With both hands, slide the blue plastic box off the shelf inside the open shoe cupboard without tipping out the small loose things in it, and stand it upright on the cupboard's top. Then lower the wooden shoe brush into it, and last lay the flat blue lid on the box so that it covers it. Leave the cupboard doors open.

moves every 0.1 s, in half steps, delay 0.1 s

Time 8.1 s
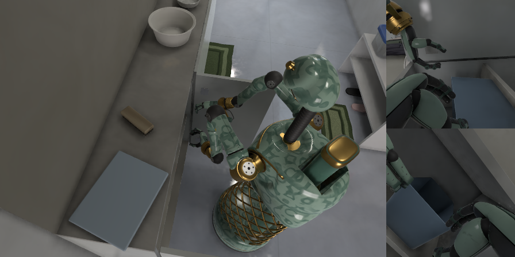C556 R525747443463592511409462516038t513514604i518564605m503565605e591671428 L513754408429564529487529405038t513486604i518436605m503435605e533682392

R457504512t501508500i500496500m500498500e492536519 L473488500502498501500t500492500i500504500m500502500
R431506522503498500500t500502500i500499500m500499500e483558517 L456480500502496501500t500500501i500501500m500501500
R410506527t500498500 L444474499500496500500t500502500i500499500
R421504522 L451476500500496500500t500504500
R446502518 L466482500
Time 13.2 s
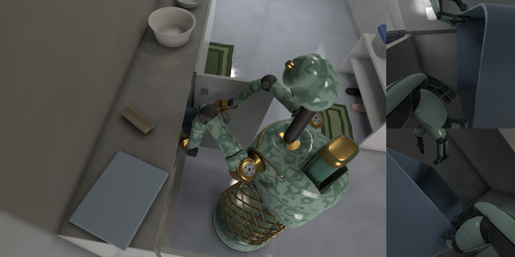C556 R526760449463592509408462510000t513535604i518543606m507544605e596684440 L483748413428564527490530405036t513485604i518436605m504437605e525674383

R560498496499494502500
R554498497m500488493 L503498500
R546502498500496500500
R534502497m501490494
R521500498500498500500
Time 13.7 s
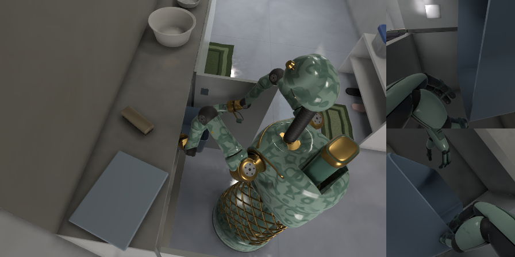C556 R541760448462592508408461506000t515535604i518544606m501544605e604681444 L482748413428563527490530405036t513485604i518436605m504437605e525674383

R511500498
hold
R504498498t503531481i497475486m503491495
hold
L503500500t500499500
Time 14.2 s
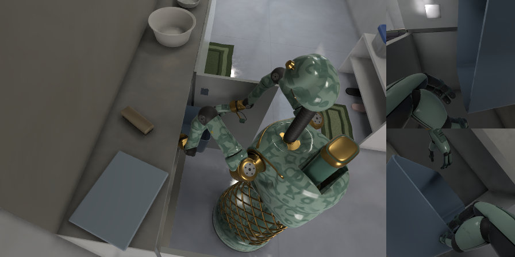C556 R542760448462592507408462505000t515535604i518544606m502544605e605680445 L482748413428564527490530405036t513485604i518436605m504437605e525674383

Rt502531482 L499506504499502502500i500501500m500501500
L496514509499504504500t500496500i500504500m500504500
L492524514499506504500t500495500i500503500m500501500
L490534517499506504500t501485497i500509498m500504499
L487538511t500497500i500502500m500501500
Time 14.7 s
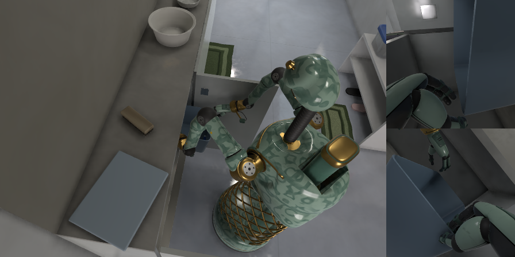C556 R542760448462592508408462505000t515535604i518544606m502544605e605680445 L481752416427562529486529405029t513481604i518440605m504439605e523680385

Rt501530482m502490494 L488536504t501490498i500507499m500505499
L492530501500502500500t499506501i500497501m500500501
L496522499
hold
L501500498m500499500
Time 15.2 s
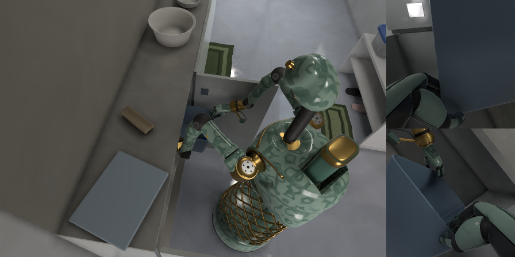C556 R542760448462592508408462505000t515535604i518544606m507544605e605680445 L478761417427561530484528405026t513479604i518441605m504441605e520687385

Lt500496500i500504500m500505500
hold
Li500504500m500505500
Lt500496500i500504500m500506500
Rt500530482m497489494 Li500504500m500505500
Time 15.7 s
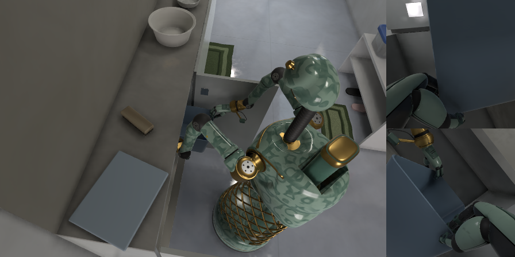C556 R542760448462592508408462505000t515535604i518544606m507544605e605680445 L478760417427561530484528405018t513476604i518445605m504446605e520687385

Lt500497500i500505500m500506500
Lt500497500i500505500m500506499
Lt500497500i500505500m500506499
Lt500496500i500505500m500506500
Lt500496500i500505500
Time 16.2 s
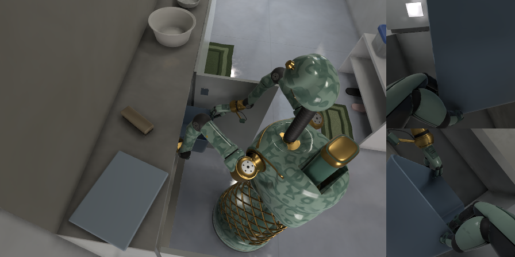C556 R542760448462592507408462505000t514535604i518544606m506544605e604680445 L478760417427561530484528405004t513471604i518453605m504455605e520687385

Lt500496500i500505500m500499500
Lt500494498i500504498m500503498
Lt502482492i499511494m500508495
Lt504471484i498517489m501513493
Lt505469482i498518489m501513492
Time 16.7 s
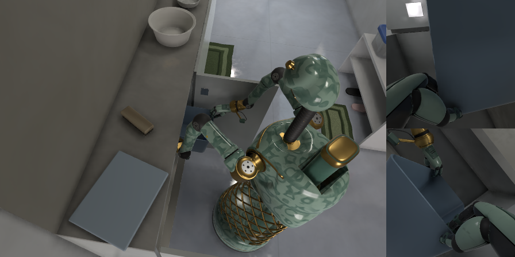C556 R542760448462592507408462505000t514535604i518544606m506544605e605680445 L478761417427561530484528405000t513468604i518458604m503456605e520687385

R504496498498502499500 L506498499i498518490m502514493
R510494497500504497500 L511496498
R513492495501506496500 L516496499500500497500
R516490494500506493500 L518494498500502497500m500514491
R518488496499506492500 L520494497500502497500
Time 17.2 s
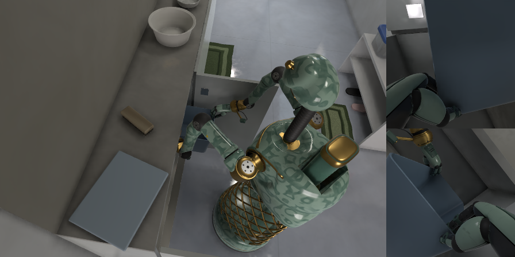C556 R544759447465593508407465509000t514535604i518544606m506544605e604677443 L479760417428562530485528405000t512467603i518458604m504456606e521686385

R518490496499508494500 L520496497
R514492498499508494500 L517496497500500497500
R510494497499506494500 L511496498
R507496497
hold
